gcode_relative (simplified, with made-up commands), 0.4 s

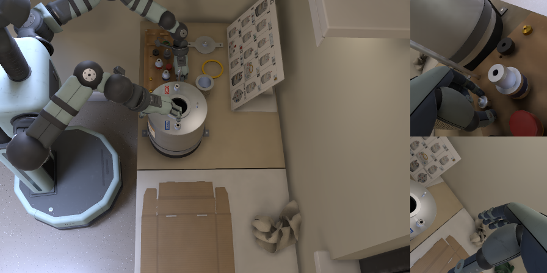R 453 -215 1227, 0 0 -100, 100 0 0, 81, tips 13 -10 103, 18 89 104, 3 90 105, -11 90 102. L 562 148 808, 0 0 -100, -5 100 0, 14, tips 12 -20 104, 13 -58 105, 5 -37 62, -8 -34 56. Base. Camera 412 -730 2264, 14 38 -91, 99 -14 9

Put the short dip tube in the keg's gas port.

T2 G91 G1 X-0.6 Y0.8 Z-0.6 A-0.1 B0.1 C-1.5 S6.8
T2 M100 (thumb) 0.3 -6.1 0.0
T2 M100 (index) 0.2 4.5 -0.1
